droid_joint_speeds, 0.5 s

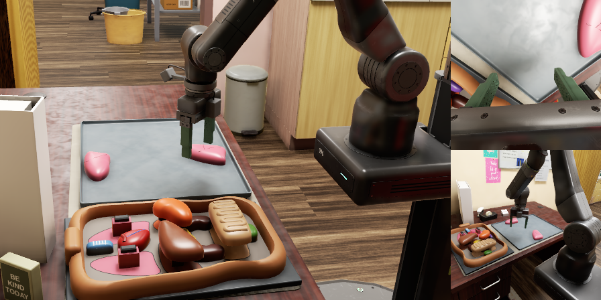R joints -3 40 102 1 38 45, 486 -43 857, 1 1 -100, -68 -74 -1, 84. Torso joints 451. Camera 750 1120 1401, -25 -87 -42, -97 25 5

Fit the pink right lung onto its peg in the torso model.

[0.59, 0.16, 0.07, 0.00, -0.24, -1.05, 0.24, 0.000]
